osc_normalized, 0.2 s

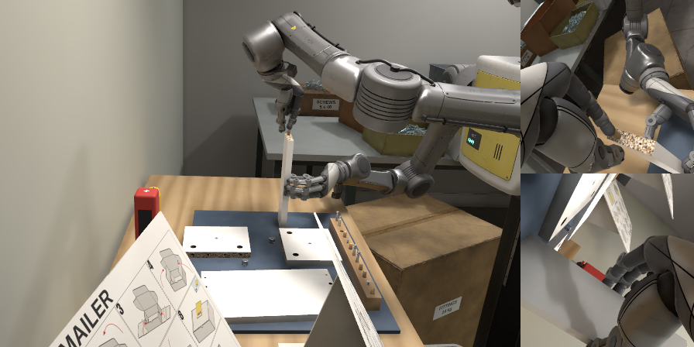R 569 -133 125, 100 -5 1, 5 100 0, 59, tips 12 13 134, 25 88 136, 7 88 135, -11 89 131. L 585 -141 285, 2 -4 -100, 71 71 -1, 5, tips 16 -35 135, 17 -65 135, 7 -47 80, -11 -43 71. Base. Camera 805 1023 590, -13 -93 -35, -99 12 6

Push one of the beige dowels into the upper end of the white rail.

[0.000, 0.000, 0.000, 0.000, 0.000, 0.000, 0.14, 0.000, 0.000, 0.000, 0.000, 0.000, 0.000, 0.000, 0.000, 0.000, 0.000, 0.000, 0.000, 0.002, -0.001, -0.032, 0.000, 0.000, 0.000, 0.89, 0.000, 0.000, 0.000, -0.003, 0.002, 0.007, 0.000, 0.000, 0.000, 0.000, 0.000, 0.000, 0.000, 0.000, 0.000]
